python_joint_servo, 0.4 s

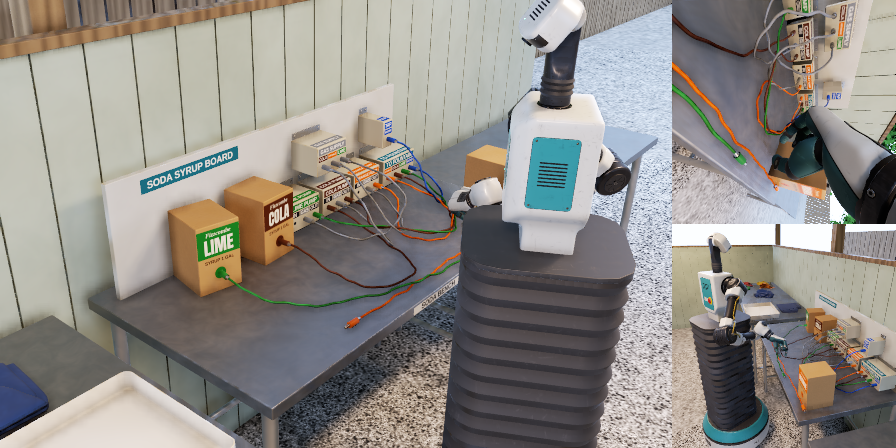R joints -53 32 132 -37 -81 47, 137 -449 121, -29 -60 -74, 89 -46 3, 11, tips 15 29 124, 15 65 126, 6 43 74, -10 40 66, -21 39 60. Torso joints 433. Base. Camera 142 1522 1053, 17 -88 -44, -98 -19 1
arm.servo_j([-0.932, 0.561, 2.296, -0.641, -1.410, 0.828])
arm.gripper.move(0.011)
arm.move_thumb(0.015, 0.029, 0.124)
arm.move_index(0.015, 0.065, 0.126)
arm.move_middle(0.006, 0.043, 0.074)
arm.move_ring(-0.010, 0.040, 0.066)
arm.move_little(-0.021, 0.039, 0.060)
torso.move(0.433)
base.move(0.000, 0.000, 0.000)

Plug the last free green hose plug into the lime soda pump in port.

arm.servo_j([-0.928, 0.555, 2.296, -0.643, -1.411, 0.821])
arm.move_thumb(0.015, 0.028, 0.125)
arm.move_index(0.015, 0.066, 0.125)
base.move(-0.019, -0.034, -0.020)
